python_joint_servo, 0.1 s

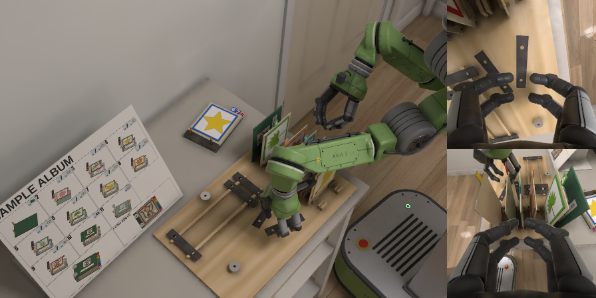R joints -54 27 -16 118 66 -113 96, 296 307 151, -9 70 -71, 99 11 -2, 8, tips 19 -12 146, 18 12 147, -18 12 146, -18 -12 146. L joints 72 -34 95 40 44 -125 -42, 198 557 48, 0 0 -100, -97 24 0, 23, tips 18 20 131, 18 -20 131, -18 -19 131, -18 20 131. Torso joints 685. Base. Camera -231 1064 1236, 47 -37 -80, -63 -78 -1
right.servo_j([-0.941, 0.471, -0.271, 2.056, 1.160, -1.979, 1.682])
right.gripper.move(0.008)
right.move_thumb(0.019, -0.012, 0.146)
right.move_index(0.018, 0.012, 0.147)
right.move_middle(-0.018, 0.012, 0.146)
right.move_ring(-0.018, -0.012, 0.146)
left.servo_j([1.257, -0.599, 1.651, 0.703, 0.766, -2.179, -0.732])
left.gripper.move(0.023)
left.move_thumb(0.018, 0.020, 0.131)
left.move_index(0.018, -0.020, 0.131)
left.move_middle(-0.018, -0.019, 0.131)
left.move_ring(-0.018, 0.020, 0.131)
torso.move(0.685)
base.move(0.000, 0.000, 0.000)

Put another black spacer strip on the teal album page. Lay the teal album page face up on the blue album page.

right.servo_j([-0.945, 0.479, -0.270, 2.048, 1.157, -1.977, 1.684])
left.servo_j([1.257, -0.599, 1.650, 0.705, 0.766, -2.179, -0.732])
